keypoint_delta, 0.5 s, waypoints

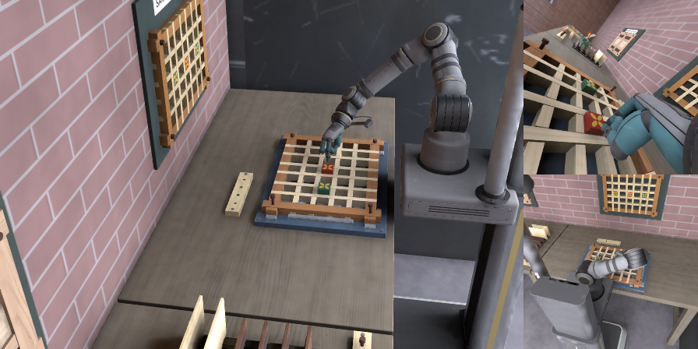R 187 1017 1676, -15 94 -29, -67 -32 -67, 0, tips 18 37 67, 14 40 104, 5 37 63. Base. Camera 1072, -1 54 84, 100 2 0

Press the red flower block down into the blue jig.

R493511480504500498506500496t501500500i500499500m500500500 B500500500
